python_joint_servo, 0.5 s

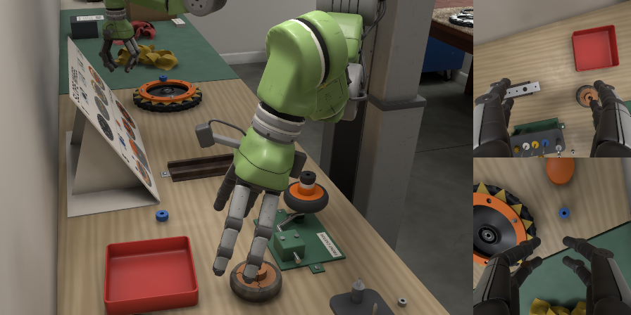R joints 43 22 15 60 138 121 121, 451 -539 918, 0 0 -100, 90 -43 0, 34, tips 19 -25 146, 18 25 147, -18 25 146, -18 -25 147. L joints 55 12 12 101 137 148 148, 399 527 1030, 32 -1 -95, -26 -96 -8, 126, tips 18 74 147, 18 -74 147, -18 -74 147, -18 74 147. Torso joints 845. Base. Camera 556 1039 1438, -26 -84 -48, -96 29 1
right.servo_j([0.746, 0.391, 0.267, 1.050, 2.416, 2.112, 2.119])
right.gripper.move(0.034)
right.move_thumb(0.019, -0.025, 0.146)
right.move_index(0.018, 0.025, 0.147)
right.move_middle(-0.018, 0.025, 0.146)
right.move_ring(-0.018, -0.025, 0.147)
left.servo_j([0.953, 0.203, 0.207, 1.762, 2.389, 2.579, 2.581])
left.gripper.move(0.126)
left.move_thumb(0.018, 0.074, 0.147)
left.move_index(0.018, -0.074, 0.147)
left.move_middle(-0.018, -0.074, 0.147)
left.move_ring(-0.018, 0.074, 0.147)
torso.move(0.845)
base.move(0.000, 0.000, 0.000)

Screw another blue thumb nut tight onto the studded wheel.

right.servo_j([0.715, 0.387, 0.294, 1.012, 2.428, 2.088, 1.681])
right.gripper.move(0.033)
right.move_index(0.018, 0.025, 0.146)
right.move_ring(-0.018, -0.025, 0.146)
left.servo_j([0.952, 0.204, 0.206, 1.761, 2.390, 2.578, 2.583])
